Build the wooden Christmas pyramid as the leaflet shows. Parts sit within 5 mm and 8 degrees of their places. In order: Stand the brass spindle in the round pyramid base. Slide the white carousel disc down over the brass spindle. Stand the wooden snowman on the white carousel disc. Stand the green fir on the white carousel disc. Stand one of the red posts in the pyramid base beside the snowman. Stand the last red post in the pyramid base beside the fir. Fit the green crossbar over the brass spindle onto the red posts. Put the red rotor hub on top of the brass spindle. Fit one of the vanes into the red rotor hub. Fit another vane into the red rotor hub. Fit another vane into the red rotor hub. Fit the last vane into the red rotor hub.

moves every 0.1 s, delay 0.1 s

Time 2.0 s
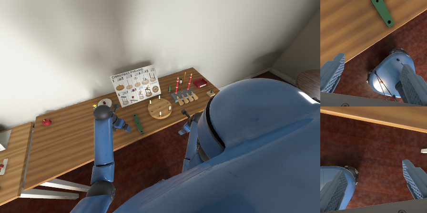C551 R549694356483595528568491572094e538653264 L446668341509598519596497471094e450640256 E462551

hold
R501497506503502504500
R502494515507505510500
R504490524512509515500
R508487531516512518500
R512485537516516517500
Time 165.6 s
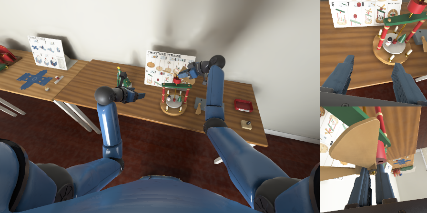C554 R536626402432564535454500411013e568623309 L475627366541564565585500447065e452649275 E503554

R500500501500482499500
R500500501500482499500
R501499501500483500500
R501499501500485500500
R500500501500488500500
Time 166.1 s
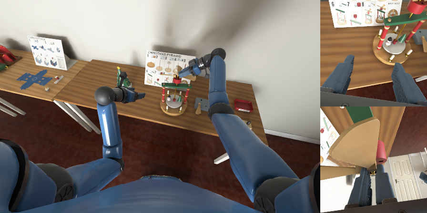C554 R537626403424564510487500401013e571609319 L475627366541564565585500447065e452649275 E503554

R500500500500494499500
hold
R500499500500500500500
hold
hold
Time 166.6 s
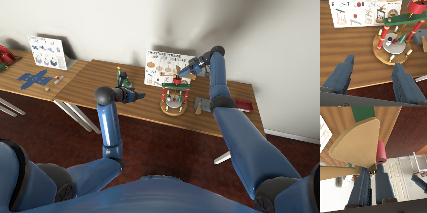C554 R536626403424564503495500400013e571601323 L475627366541564565585500447065e452649275 E503554

hold
R500500500500500500510
hold
hold
hold
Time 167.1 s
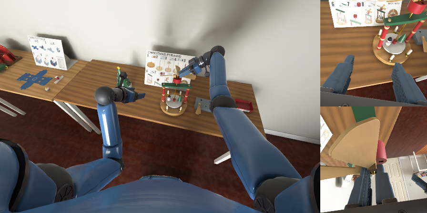C554 R537626403424564503495499400013e571601323 L475627366541564565585500447065e452649275 E503554

hold
hold
hold
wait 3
R500489499
R501480498500501500500
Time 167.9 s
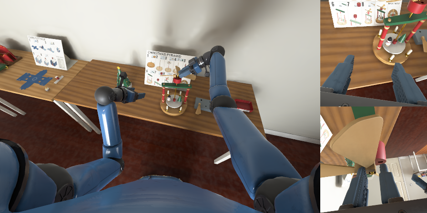C554 R537626403424564503495499400023e571601323 L475627366541564565585500447065e452649275 E503554

R504481492500505500500
R508489483500510501503
R514498477500515501500
R518504473500519501500
R521511473500523501500
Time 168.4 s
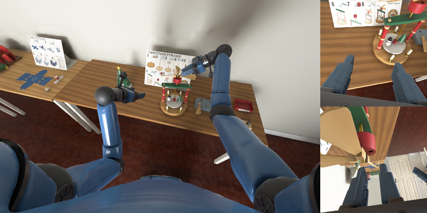C554 R540619397425564515481500402023e573613316 L475627366541564565585500447065e452649275 E503554

R524523476500527501500
R527533482500530500500
R528541489500531500500
R529545497500531500503
R528547503500530500500
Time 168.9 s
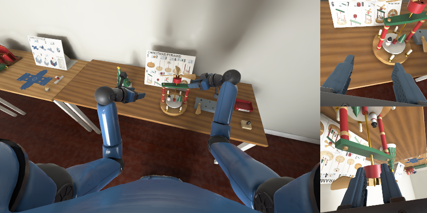C554 R554633386442564551434500425026e572638290 L475627366541564565585500447065e452649275 E503554

R528547506500529499500
R527547509500529499500
R527547511501529500500
R528547512501529500500
R529546513502530500500
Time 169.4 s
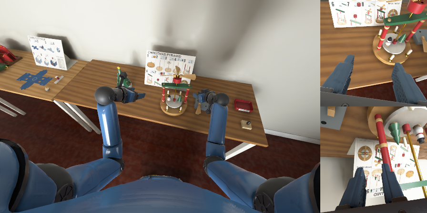C554 R570659390478563574404500472029e567648272 L475627366541564565585500447065e452649275 E503554

R530545513503531500500
R526541511503528499500
R520532509502522499500
R512521507502514499500
R505510503501506500500
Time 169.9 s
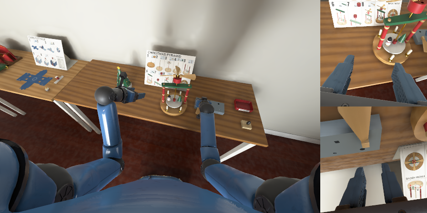C554 R584681396519560578403500523029e564648270 L475627366541564565585500447065e452649275 E503554

R501502500500502500500
hold
hold
R500510504
R501520507500499500500
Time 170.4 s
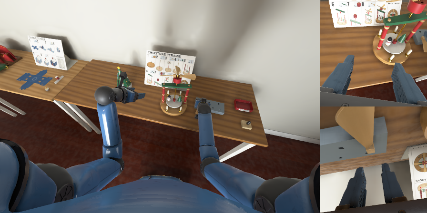C554 R586684396524559577404500529029e563648272 L475627366541564565585500447065e452649275 E503554

R502520506
R502515504
R500507502
hold
hold
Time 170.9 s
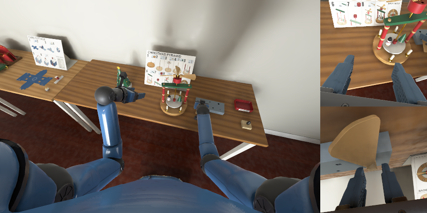C554 R586692399523559577404500528029e564647275 L475627366541564565585500447065e452649275 E503554

R500500499500500500471
hold
hold
hold
hold
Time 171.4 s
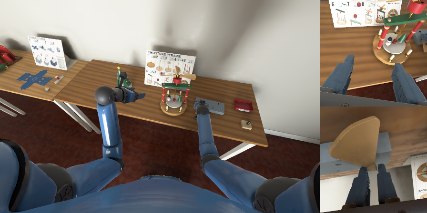C554 R586692399523559577404500528017e564647275 L475627366541564565585500447065e452649275 E503554

hold
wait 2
R500489499
R499477498
R497469497
R494464495499500500500
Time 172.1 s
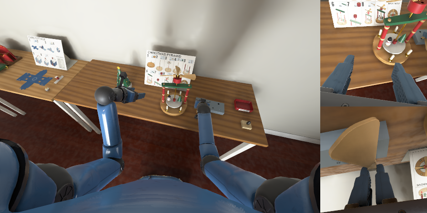C554 R586686398523559577404500528013e564647274 L475627366541564565585500447065e452649275 E503554

R488459492
R482456489498500501500
R477456488498500501500
R473457488498499500500
R471458489497499500500
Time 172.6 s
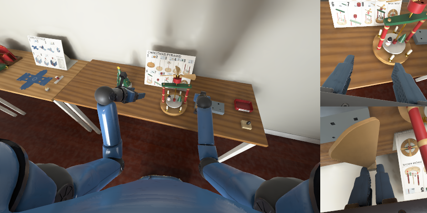C554 R577663393522561576404500528013e561648271 L475627366541564565585500447065e452649275 E503554

R471457491
R471457493498499501500
R471458496497498501500
R471456500497498500500
R471456503498498500500
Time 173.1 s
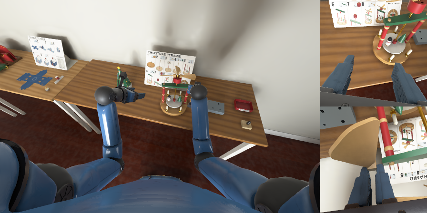C554 R561639389520565573403501526013e557645278 L475627366541564565585500447065e452649275 E503554

R470458508498497500500
R468461513498495500500
R466466520497493500500
R465474524497493500500
R469487523498493501500
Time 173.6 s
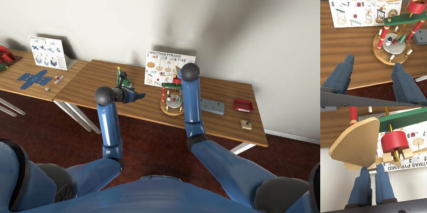C554 R543618396514568572401502517013e549635295 L475627366541564565585500447065e452649275 E503554

R475499520498493501500
R486508511
R495512503
R499509499
hold
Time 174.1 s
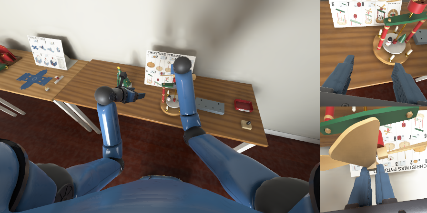C554 R534620403508570570400502510013e545629301 L475627366541564565585500447065e452649275 E503554

hold
R500500500
hold
hold
R501500499
R501502499500499500500
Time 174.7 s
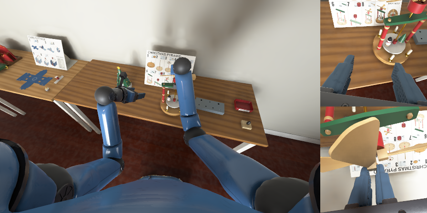C554 R534621403508570571400501510013e545629301 L475627366541564565585500447065e452649275 E503554

R501503500
R500504500
R500505499
R500505499
R500504499
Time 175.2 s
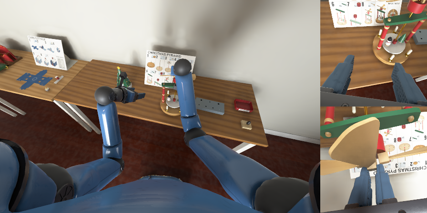C554 R534623403507570571400502509013e545630300 L475627366541564565585500447065e452649275 E503554

R500504499
R500504499
R500504500
R500503500
hold
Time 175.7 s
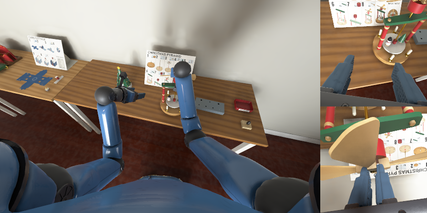C554 R534625403507570571400502509013e546631299 L475627366541564565585500447065e452649275 E503554

hold
hold
R500500498503500500500
R500501497505500500500
R500501496506500500500
R500501496506500500500
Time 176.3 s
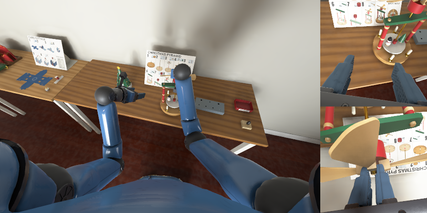C554 R534626402507567574400501509013e546633296 L475627366541564565585500447065e452649275 E503554

hold
hold
hold
R500500501500500500510
hold
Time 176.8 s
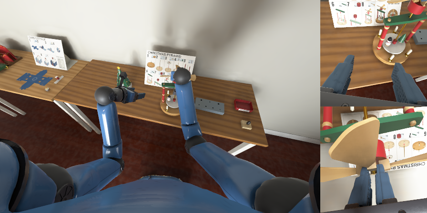C554 R534626401507563577400501509013e546636293 L475627366541564565585500447065e452649275 E503554

hold
hold
hold
hold
hold
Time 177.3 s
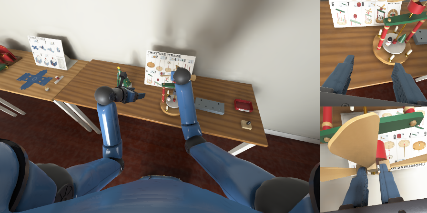C554 R534626401507563577400501509023e546636293 L475627366541564565585500447065e452649275 E503554

hold
R500489499
R502478498500501500500
R511476493499505500500
R523480487499509501500
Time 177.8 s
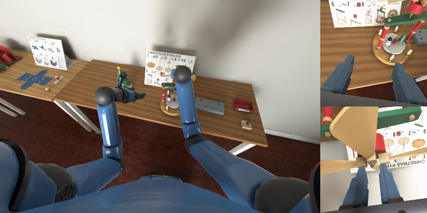C554 R535621401508563577400501510023e546634295 L475627366541564565585500447065e452649275 E503554

R536486480499513501500
R545493475499516500500
R548498473500516499500
R546500473501514499500
R537501478501510500500
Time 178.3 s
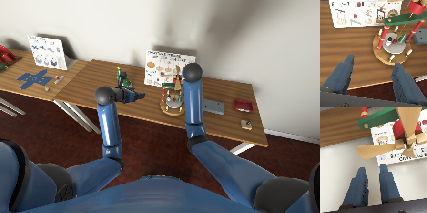C554 R554615390525564572406500533023e550636294 L475627366541564565585500447065e452649275 E503554

R527502484500506500500
R514501492500503499500
hold
hold
R499500500
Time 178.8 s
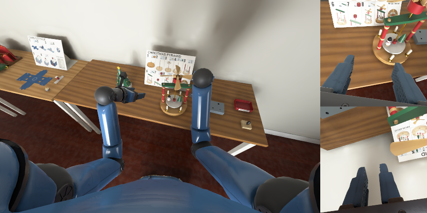C554 R566615382533563570410500543023e553639290 L475627366541564565585500447065e452649275 E503554

hold
hold
hold
hold
hold
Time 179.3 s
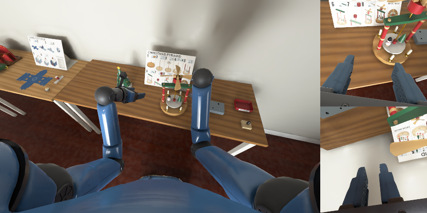C554 R566615382533563570410501543023e553639290 L475627366541564565585500447065e452649275 E503554

hold
hold
hold
hold
hold
